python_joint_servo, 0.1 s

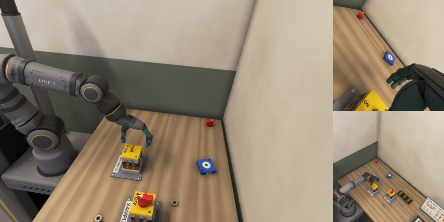R joints -22 -29 -20 130 -15 41 5, 387 -5 956, 0 -5 -100, 100 7 0, 67, tips 12 -1 104, 18 79 105, 3 79 105. Torso joints 414. Base. Camera 526 -449 1402, -8 82 -57, 99 13 6
arm.servo_j([-0.384, -0.502, -0.344, 2.272, -0.267, 0.713, 0.085])
arm.gripper.move(0.067)
arm.move_thumb(0.012, -0.001, 0.104)
arm.move_index(0.018, 0.079, 0.105)
arm.move_middle(0.003, 0.079, 0.105)
torso.move(0.414)
base.move(0.000, 0.000, 0.000)

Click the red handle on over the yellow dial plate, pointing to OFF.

arm.servo_j([-0.555, -0.352, -0.413, 2.133, -0.187, 0.674, -0.154])
arm.gripper.move(0.069)
arm.move_thumb(0.013, -0.001, 0.105)
arm.move_index(0.018, 0.080, 0.105)
arm.move_middle(0.003, 0.080, 0.105)
